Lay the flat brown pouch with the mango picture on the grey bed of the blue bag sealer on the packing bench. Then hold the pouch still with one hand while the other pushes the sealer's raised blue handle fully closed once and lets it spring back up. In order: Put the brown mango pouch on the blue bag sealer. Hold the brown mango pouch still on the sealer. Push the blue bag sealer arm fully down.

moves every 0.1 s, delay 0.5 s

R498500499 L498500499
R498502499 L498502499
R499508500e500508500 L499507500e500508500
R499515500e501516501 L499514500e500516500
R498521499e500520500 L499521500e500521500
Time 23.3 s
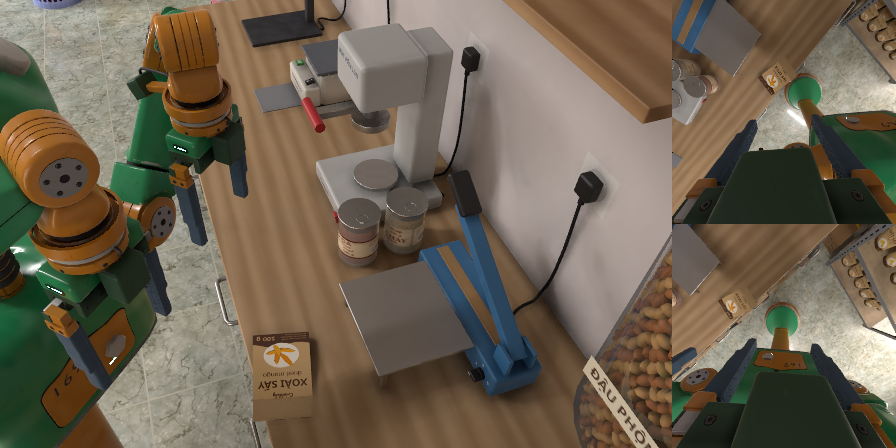C547 R453624331500600499456499410080e416586303 L468629380500600500456500410080e451595420

R498525499e498521497 L498526499e501523502
R498524499e499521498 L498525499e501522502
R498521499e500521500 L498521499e500521500
R499521500e500521500 L498520500e500521500
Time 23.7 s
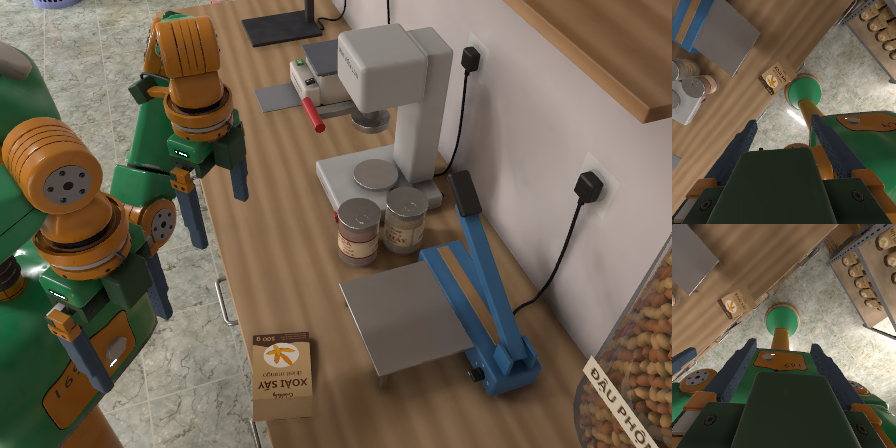C547 R453627331499600499456499410080e416589303 L468632380500600500456500410080e451598420

R499520500e500520500 L498519500e500520500
R498519500e500519500 L499518500e500519500
R498519499e500519500 L499518499e500519499
R499519499e500520500 L498519499e500520499
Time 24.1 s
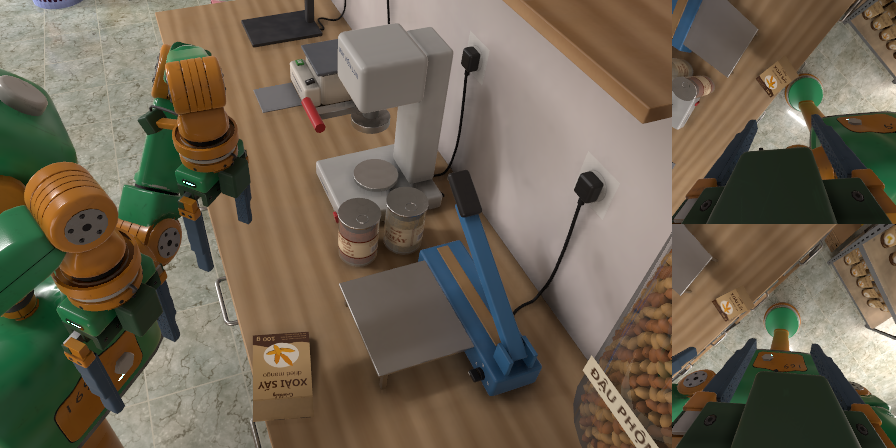C547 R453638330499600499456499410080e416598302 L468643380500600500456500410080e452608421

R499519499e500520501 L498519499e500520500
R498516500e501520502 L499516499e499519499
R498509500e501516503 L499509500e499513497
L498503500
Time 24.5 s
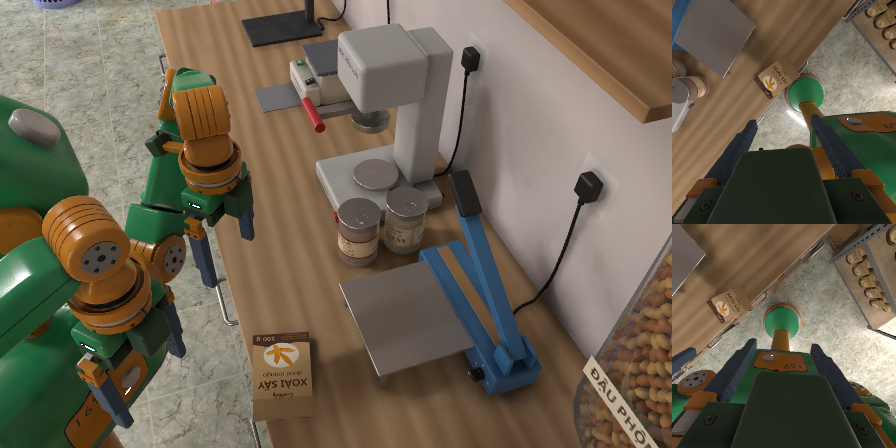C547 R453647331499600499456499410080e416607302 L468652380500600500456500410080e452616421

hold
hold
hold
R503509507504499498497 L504501501499496498500
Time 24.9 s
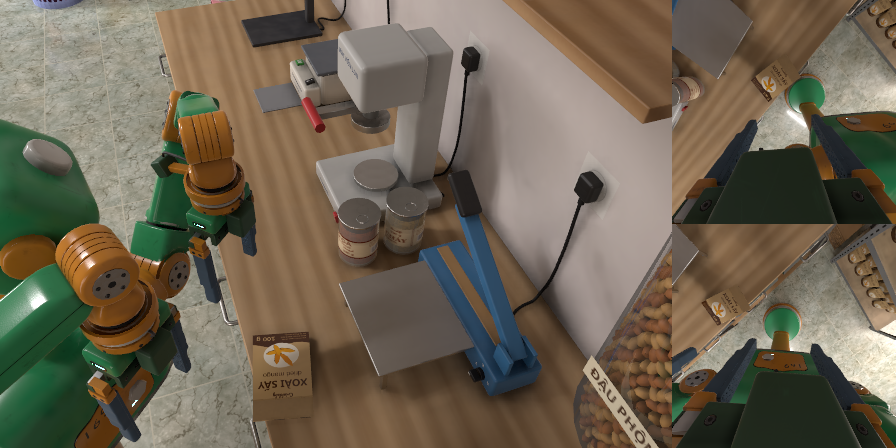C547 R453653331500600499456499410080e416615303 L468658380500600500456500410080e451624420

R507518516508498497491 L508501503497492497493
R511525524512497496500e509507481 L513500506495488495500
R515531531516496495494 L516500507494485494492
R516534534518496494500 L518501507494484494500
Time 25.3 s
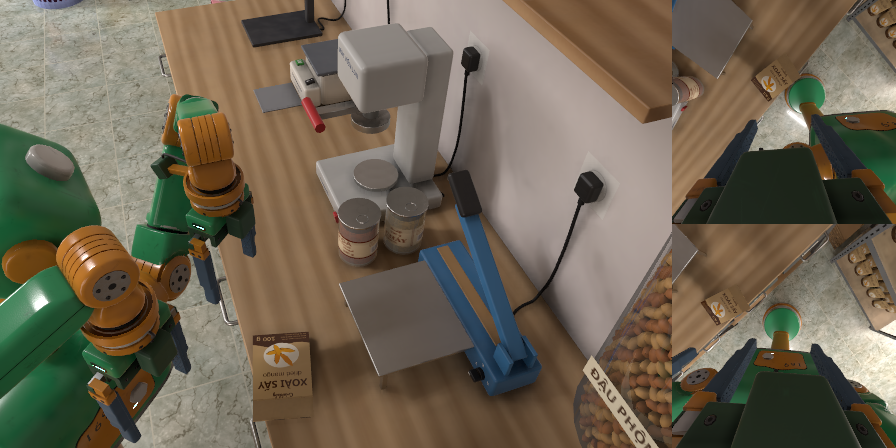C547 R453653331499600499456499410080e416615303 L468658380500600500456500410080e451624420

R516534534518496494495 L519501508494484493496e495508511
R516534534518496493500 L519500508494483493500e492507510
R516534534518496493494 L518500508494483493495e490506509
R516533534519496493500 L518500509494483493500e492507508
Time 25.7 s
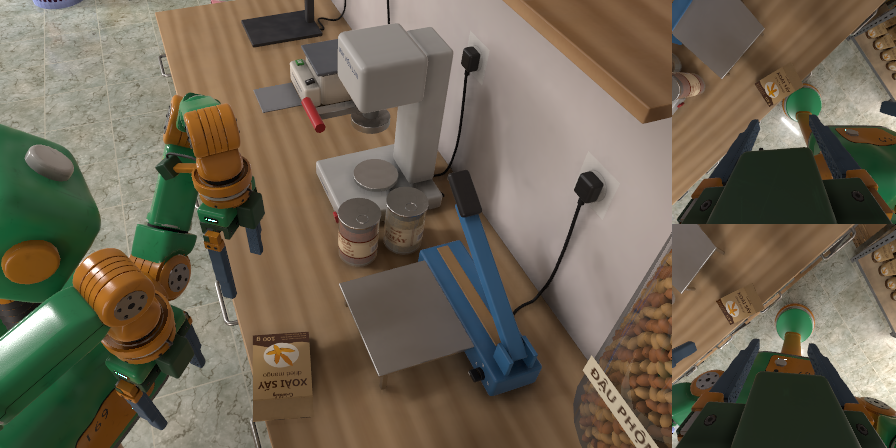C547 R458664341504599516461516410065e420618296 L474659383507600494472496404068e451627424

R516533533519496493494 L519500509494483493495e494509508
R516533533518496493500 L519500509494483493500e492507507
R516533533518496494494 L519500509494483492496e491506507
R515533533518496494500 L519499510494483492500e494507507
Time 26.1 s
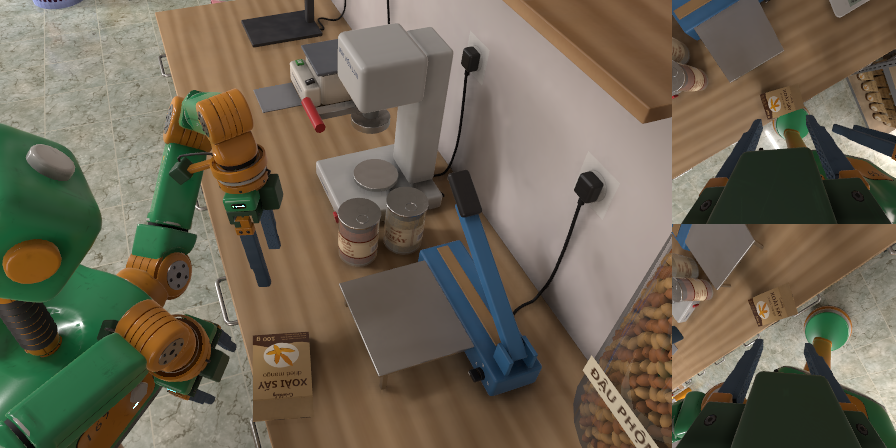C547 R465680356510591541468542415054e427623291 L482659387519597487496488401059e448631428

R515533532517496493495 L518499510493484493495e497508506
R514533531517496493500 L519499509493483493500
R513531529516497494497 L519500509494483493496
R510525522513498495500 L518500510494483493500
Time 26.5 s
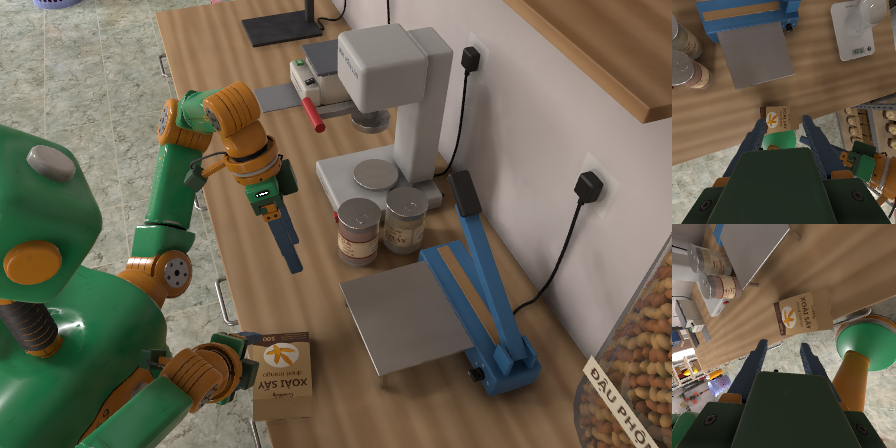C547 R471692370513577562477563426042e435631290 L490659391530594484516479404050e446633430

R507517515509498496500 L518499511494483493495
R503508508 L518499510494483493500
R500503502 L518499510493483493495
L517499511493484493500
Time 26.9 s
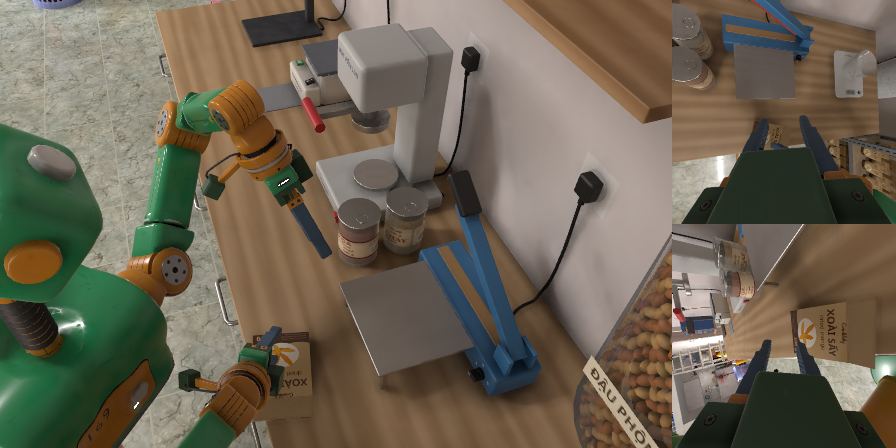C547 R479708386513555583488584447034e449657292 L500659396545588485539465415041e444637434

L518499511494484493496
L518499511494483494500
L518499511493483494495
L517499511493483493500
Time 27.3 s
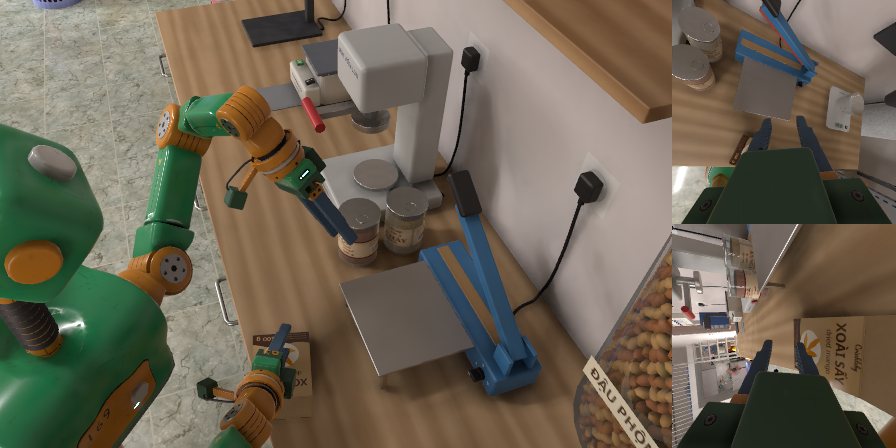C547 R481712390513547587492588454034e451669294 L509659401557582489555453431031e444639435

L517499511494483493496
L517499511494483493500
L517499512494483493495
L517499512493483493500
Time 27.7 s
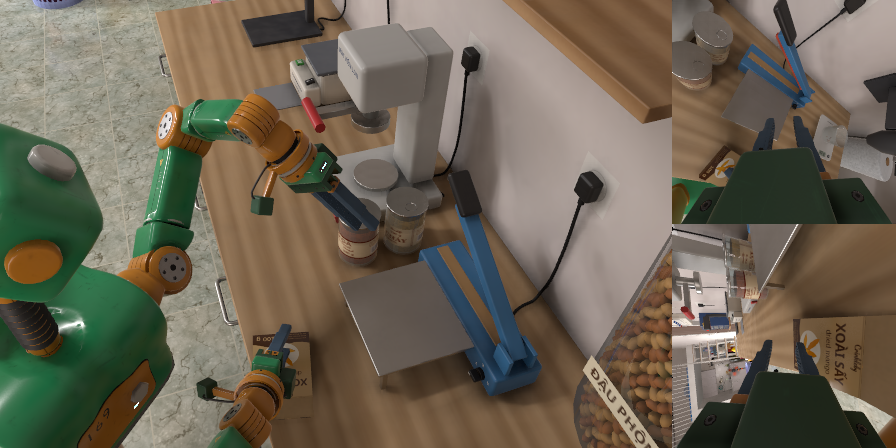C547 R481712390514547587492588453034e451668294 L517660406566575497565441452022e444640436

L517499511493483493496
L517499511494483493500
L516499512494484493500
L516499512494484493500
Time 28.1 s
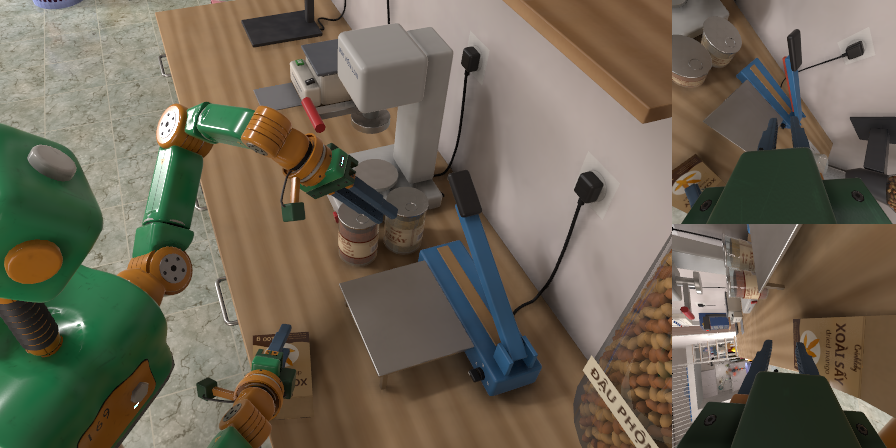C547 R481712390514547587492588453034e451668294 L524659410572569506568432472013e444639435

L518499512494484493492
L526499513494484493500
L536500515494487494500
L543501516496492496500
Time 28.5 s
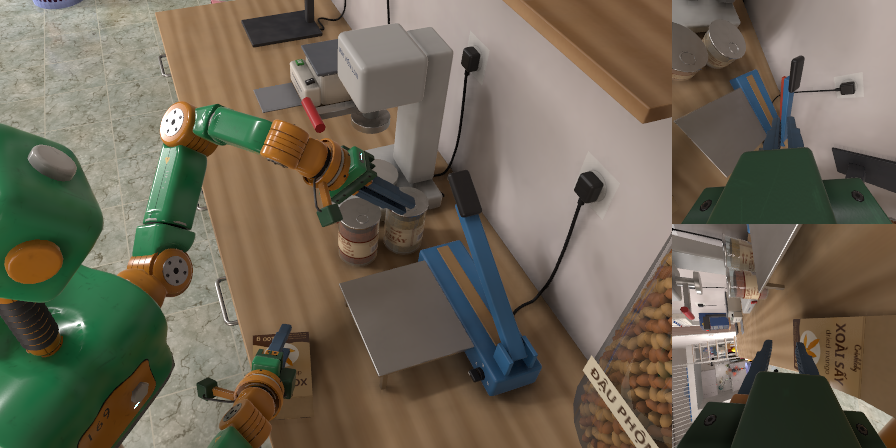C547 R481712390514547587492588453034e451668294 L532660416575563519565424497008e447637433

L545500515
L537499511
L525499507
L512498503
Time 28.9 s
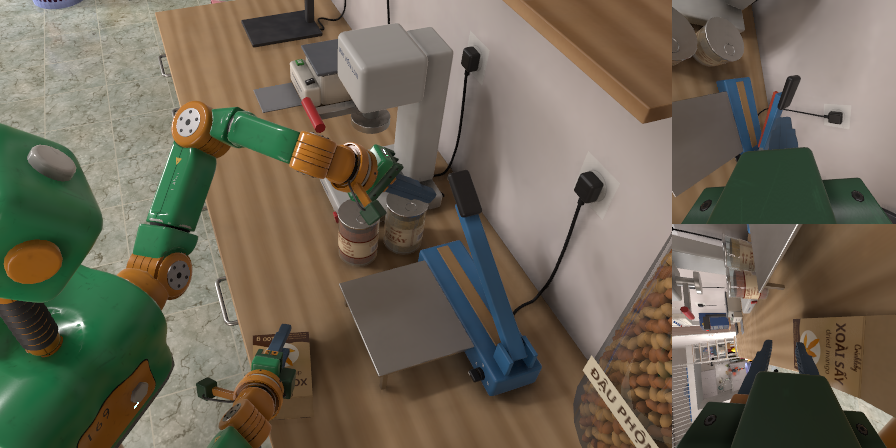C547 R481712390514547587492588453034e451668294 L545660423575559532555419521000e456634428

hold
L499498499500500498500
hold
hold
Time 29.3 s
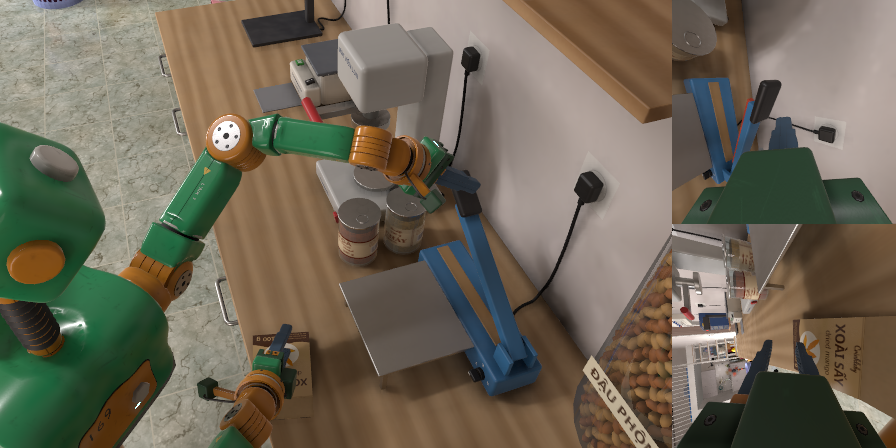C547 R481712390514547587492588453034e451668294 L561661429574559533554419524000e468634421

hold
hold
L497500499
R497499499 L496499499
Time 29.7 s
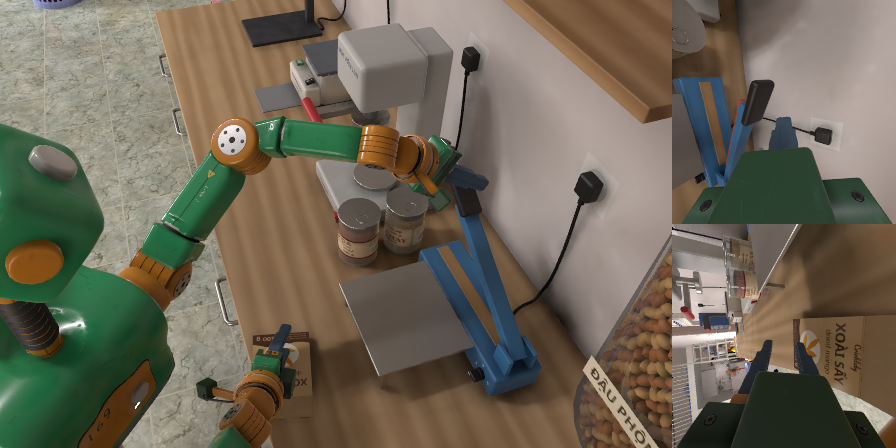C547 R481712390514547587492588453034e451668294 L562660430575557533552418523000e468634420

hold
hold
hold
R496508503501500499500
R494516506
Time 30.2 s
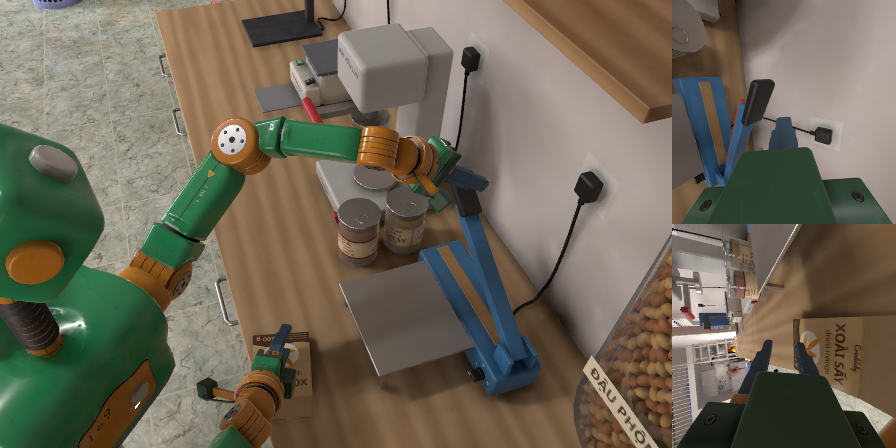C547 R481712390514547587492588453034e451668294 L562661429575557533552418523000e468634420

R495516504
R498513500
R498508494
R497506489
R498505486
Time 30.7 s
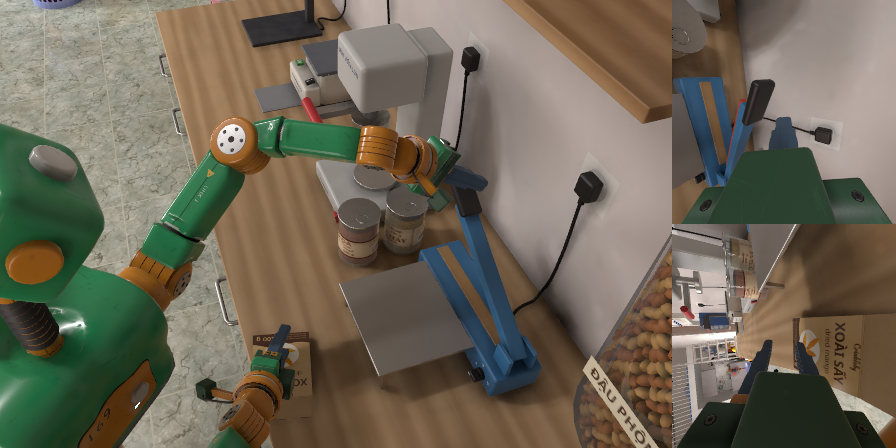C547 R480715391514546587492589454034e451671294 L562660429575557533552418523000e468634421

R499503487499500500500
R497495489500501500500
R496488489501502499500
R491489479505506498500
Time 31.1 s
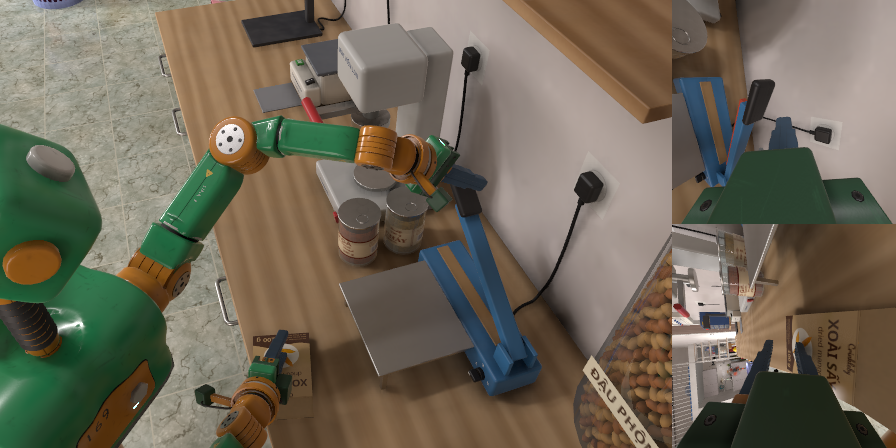C547 R479718390514545588493589455032e450674292 L562660429575557533552418523000e468634420

R485496466510510497500
R482499458512512496500
R482500457512512495500
R484500464510510496500e454537465
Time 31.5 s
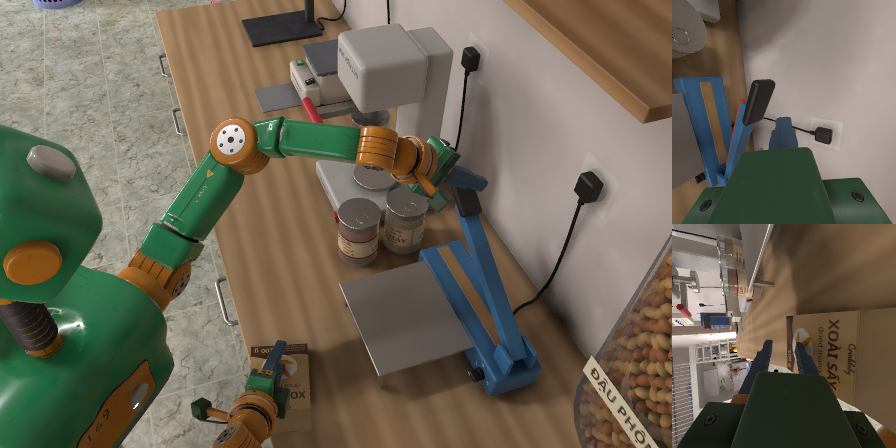C547 R479718385515545588492589456034e449673289 L562661429575557533552418523000e468635420

R487500472509508497500e451540476
R488500476508507498500e443545484
R490501477506506498500e436548497
R490502478505506498500
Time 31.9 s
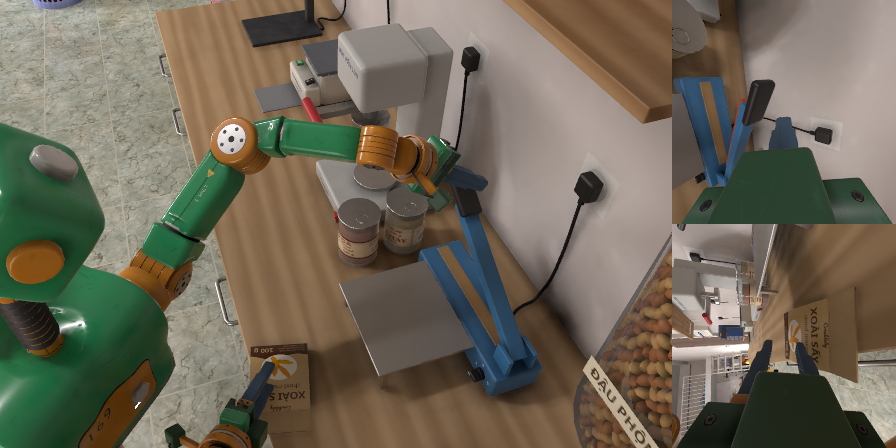C547 R473715369532531590491595471034e436676269 L562660429575557533552418523000e468634421

R493503486
R497501495
hold
hold
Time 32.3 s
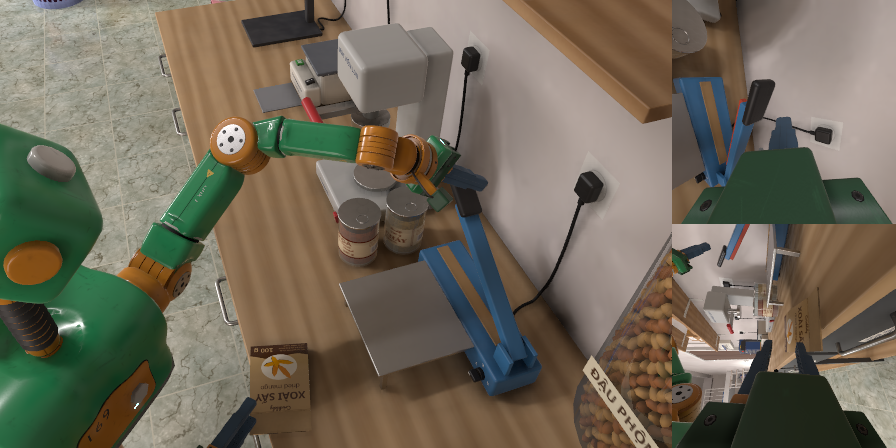C547 R469714357544517588492599485034e412694261 L562661429575557533552418523000e468634421

R498504501501504499500
R497507501502508498500
R496509501503512497500
R496512502503514497500e494508506
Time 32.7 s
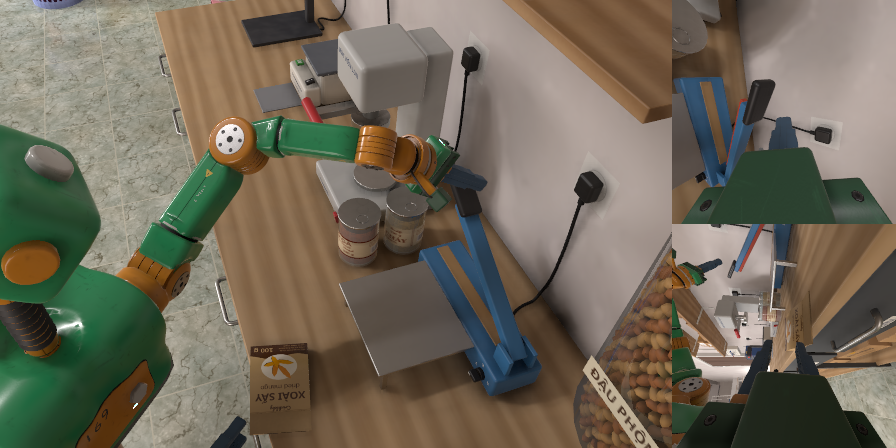C547 R467715351548513587493599488034e403699263 L562660429575557533552418523000e468634421

R496514502503515497500e495511510
R495514501503516497500e489516515
R494514501503516497500
R496514502503515497500
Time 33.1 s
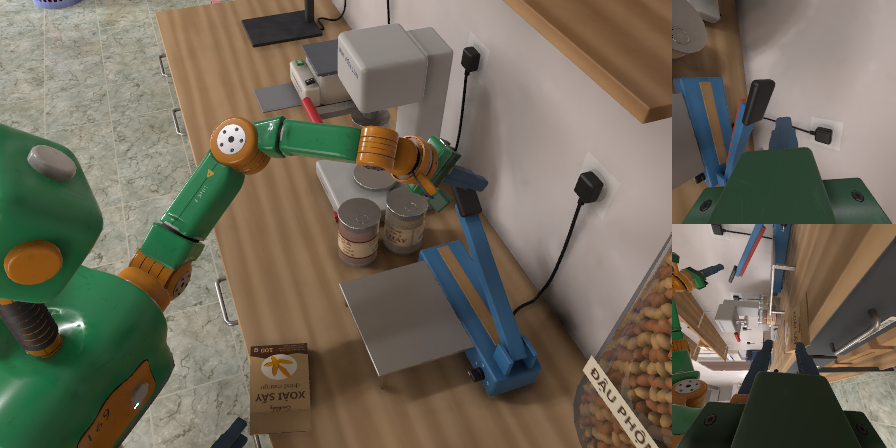C547 R467717352556510582494599491034e400702264 L562660429575557534552418523000e468634421

R503510505502511498500
R511506508501507499500
R514505510
R513503509
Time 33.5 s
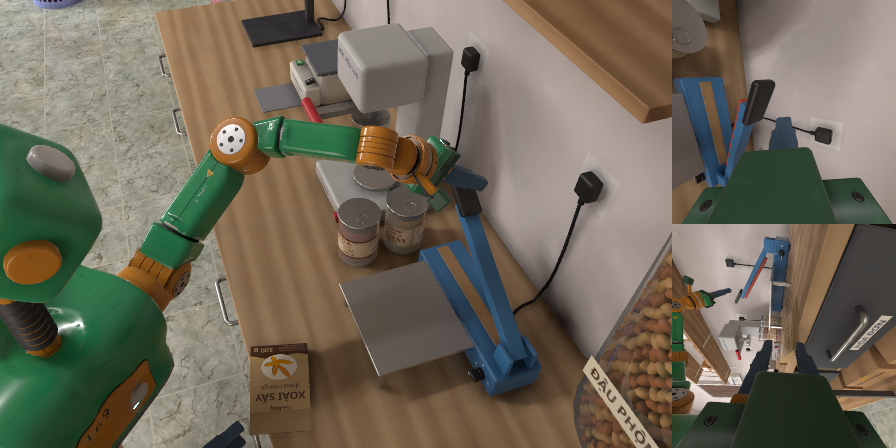C547 R466723353574503567497600498034e396708271 L562661429575557534552418523000e468634420

R508501505
hold
hold
R499500499500500500466
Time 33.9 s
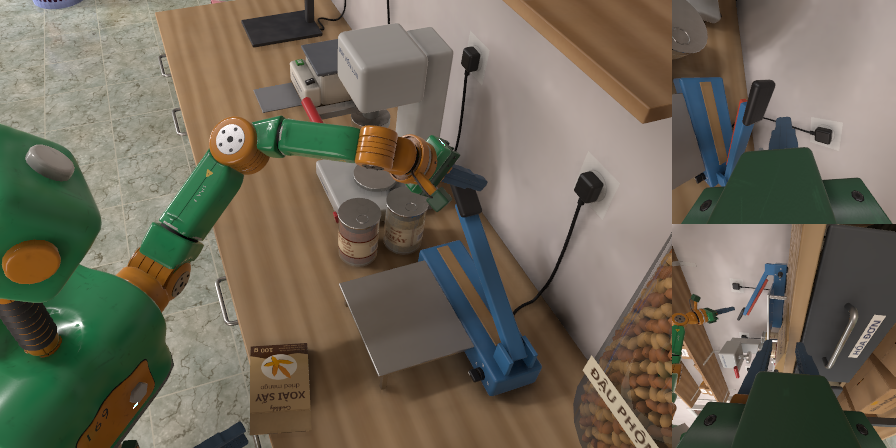C547 R468726355583499555500600501034e395713278 L562660429575557534552418523000e468634420

hold
hold
hold
hold
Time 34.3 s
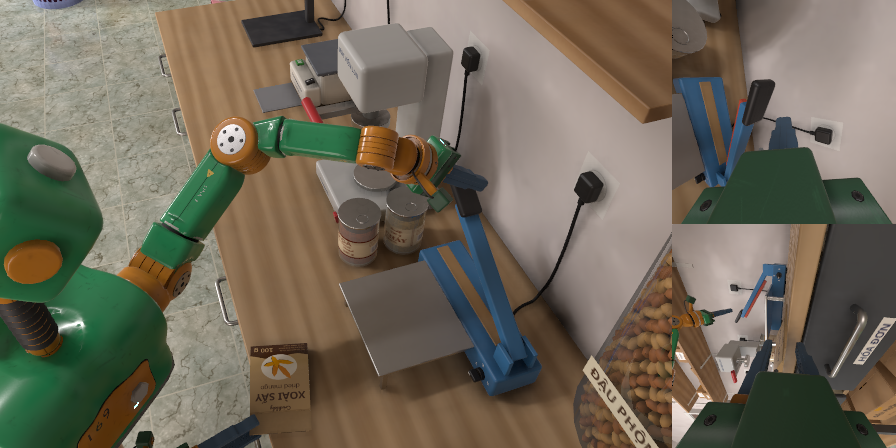C547 R472727358584499555500600501034e398715281 L562660429575557534552418523000e468634420

hold
R499498500
R499492500
R501484501501500499500e509497495
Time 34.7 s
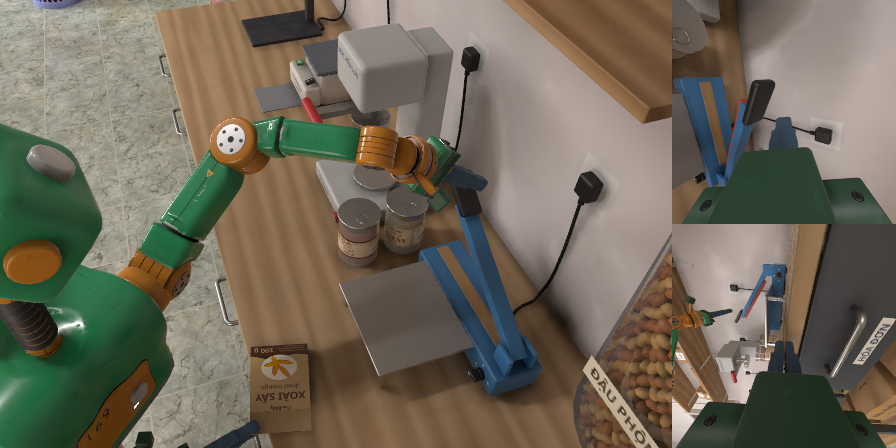C547 R472727358584500555500600501002e398715281 L562661429575557533552418523000e468634420

R504480502e538489488
R506483502e551483487
R507487501e544482493
R506486502500500500500e535485498
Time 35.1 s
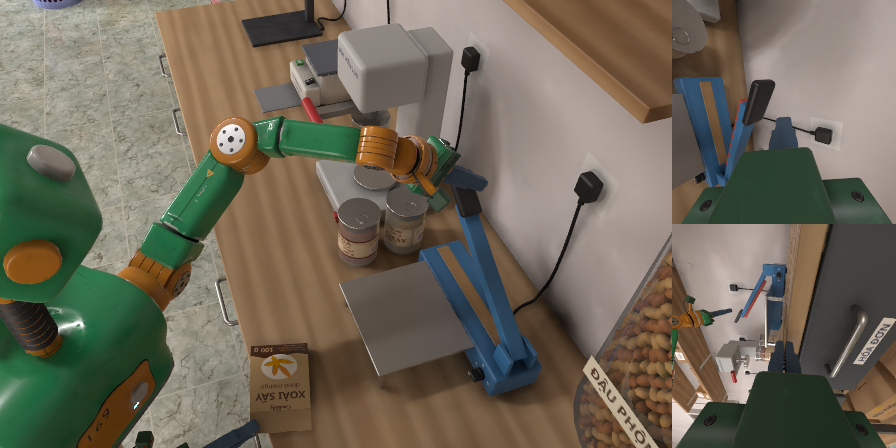C547 R472726358584500555499600501002e398715281 L562661429575557533552418523000e468634420

R505485503e529486501
R504489503501500499500e520490502
hold
hold
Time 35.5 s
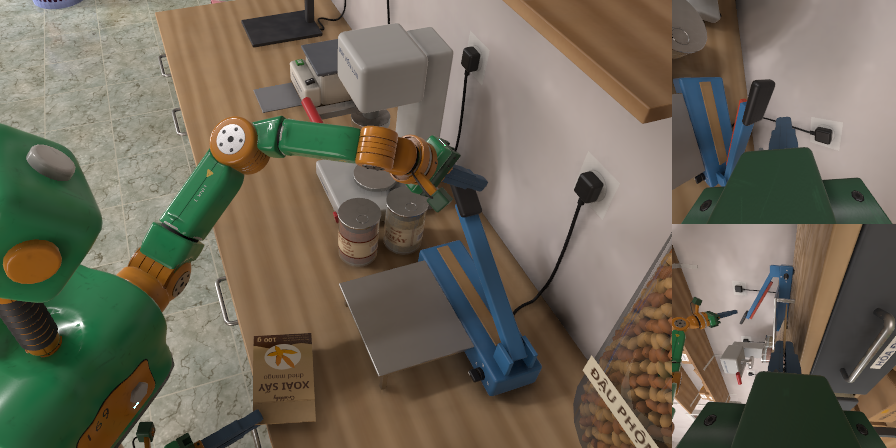C547 R474719359583499555500600501002e415709276 L562661429575557534552418523000e468634421

hold
R506492503e514493504
R514483507e527485508
R522476511e532479512
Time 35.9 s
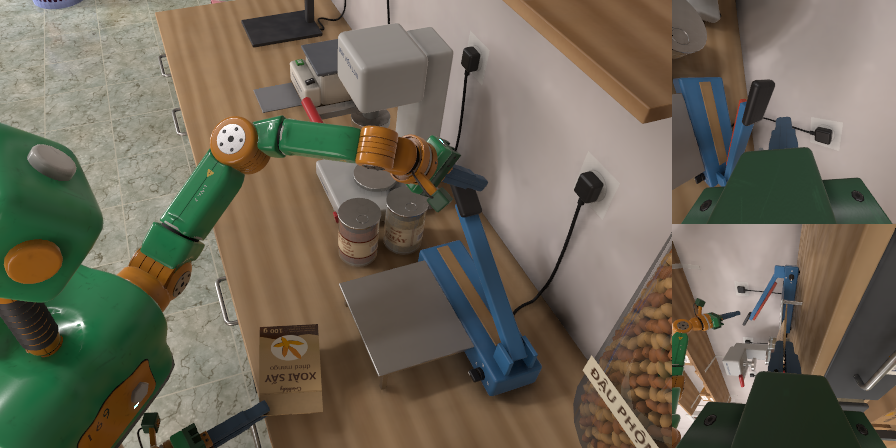C547 R476715360583499555500600502002e423705277 L562661429575557533552418523000e468634421

R527470514e534474515
R530467516501501499500e535467518
R532469516e533461521
R536476517501502499500e526466524
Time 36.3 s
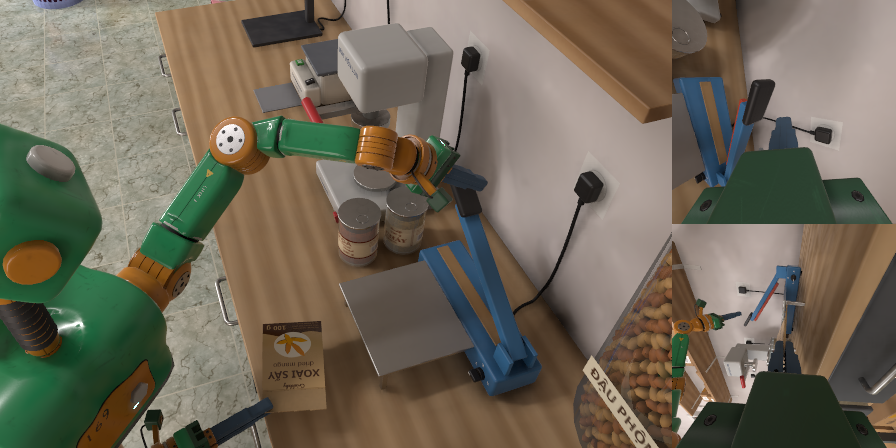C547 R478712361584499555500600502002e426704277 L562660429575557534552418523000e468634421

R539485519500503499500
R538496519500504499500
R535507516501504499500
R525520511501503500500
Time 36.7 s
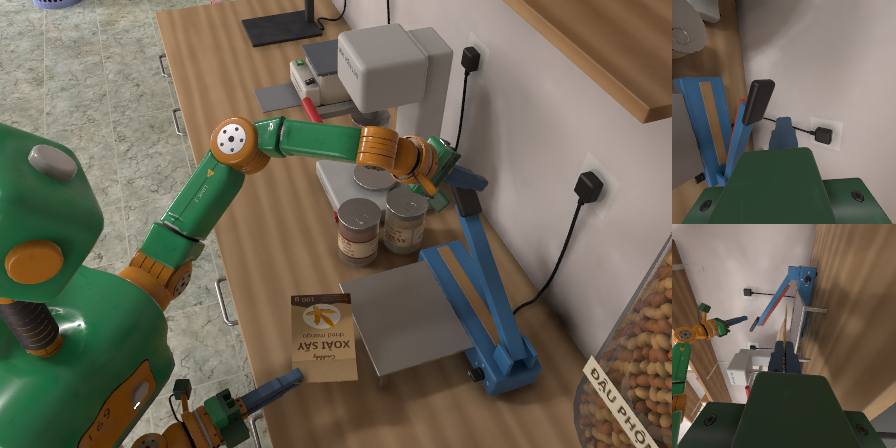C547 R493699369584500555500600501002e444687286 L562661429575557534552418523000e468634421

R514529506
R507527503
R503522502
R500513500
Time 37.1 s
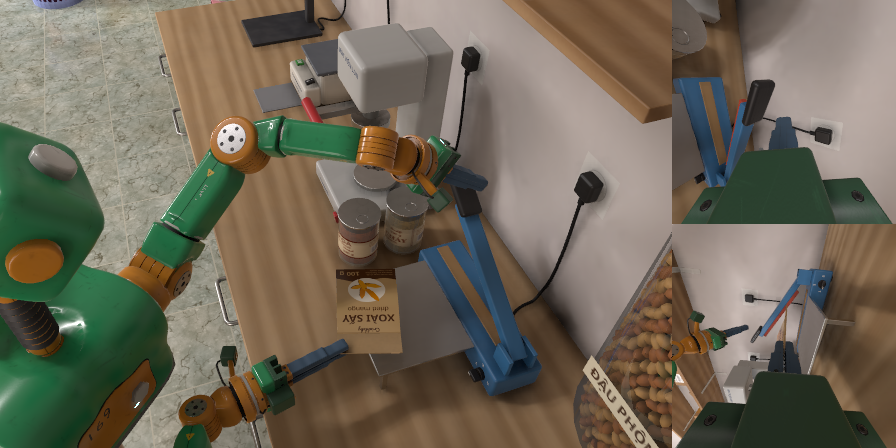C547 R510697378587498550501600501002e449684300 L562661429575557534552418523000e468634421

R499505499 L498500500
R499500499500500500500
hold
R498500500
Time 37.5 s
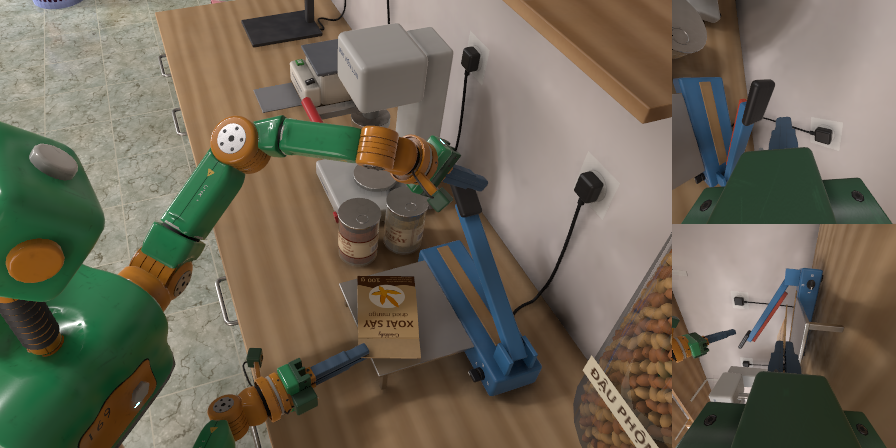C547 R515707381587498548501600502002e447689305 L562660429575557534552418523000e468634421

R498503500500500500500
R498507499
R497508499
R497508499500500501500
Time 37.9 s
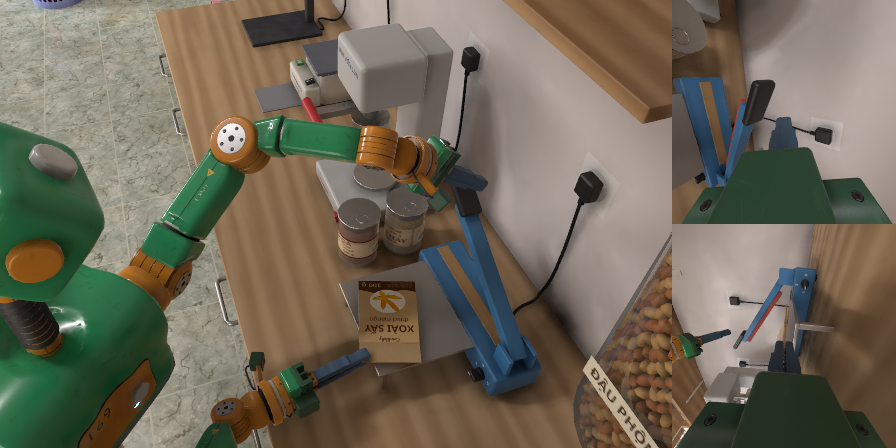C547 R516709381587499549500600501002e447690306 L562661429575557533552418523000e468634421

R498505500499499501500
R498504500498499501517
hold
hold
